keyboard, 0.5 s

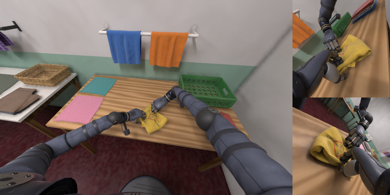R 78 613 463, -25 96 13, -84 -14 -53, 2, tips 16 42 122, 21 59 125, 3 59 125, -13 54 122, -27 56 109. L -40 609 382, 22 95 22, -81 30 -51, 34, tips 15 -22 124, 21 -71 126, 4 -72 126, -12 -72 122, -28 -74 110. Base. Head 8 45. Camera 632, 0 70 71, 100 0 0

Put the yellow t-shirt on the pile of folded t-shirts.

R> x2 L> d2 f1 w1 x10 thumb 1 -10 -2 index 0 5 -2 middle 0 2 -1 ring 0 6 0 little 0 6 0
